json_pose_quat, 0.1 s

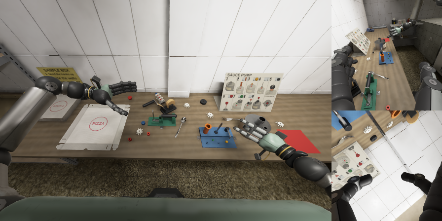R 442 -413 1078, 90 35 -28, -16 84 53, 51, tips 0 -35 132, 23 101 131, 0 34 133, -23 101 131. L 493 169 1218, -7 -99 -14, -98 9 -15, 126, tips 0 76 145, 23 -74 147, 0 -74 147, -23 -74 147. Base. Camera 131 0 1560, 65 1 -76, 1 -100 0
{"right": {"position": [0.442, -0.413, 1.078], "rotation": [0.534, 0.085, 0.795, 0.274], "gripper": 0.051, "thumb": [0.000, -0.035, 0.132], "index": [0.023, 0.101, 0.131], "middle": [0.000, 0.034, 0.133], "ring": [-0.023, 0.101, 0.131]}, "left": {"position": [0.493, 0.169, 1.218], "rotation": [0.443, 0.471, -0.590, 0.484], "gripper": 0.126, "thumb": [0.000, 0.076, 0.145], "index": [0.023, -0.074, 0.147], "middle": [0.000, -0.074, 0.147], "ring": [-0.023, -0.074, 0.147]}, "base": [0.000, 0.000, 0.000]}

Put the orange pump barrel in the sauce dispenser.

{"right": {"position": [0.477, -0.390, 1.059], "rotation": [0.509, 0.216, 0.770, 0.318], "gripper": 0.052, "thumb": [0.000, -0.036, 0.132], "index": [0.023, 0.103, 0.128], "ring": [-0.023, 0.103, 0.128]}, "left": {"position": [0.493, 0.170, 1.218]}}
